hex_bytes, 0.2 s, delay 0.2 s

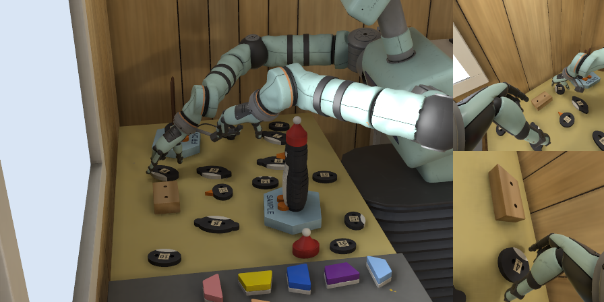R -178 777 1462, -19 94 29, -83 0 -55, 55, tips 13 -7 104, 13 84 105, 5 37 62. L 12 583 1228, 3 86 50, 100 0 -5, 47, tips 13 1 105, 13 -80 106, 5 -37 62. Base. Camera 805, -1 45 89, 100 2 0

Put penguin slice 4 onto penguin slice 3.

82E80187980080080086A80187E7FE80178D8008008008008008008008008008006C1800800800800800800800800800800800800
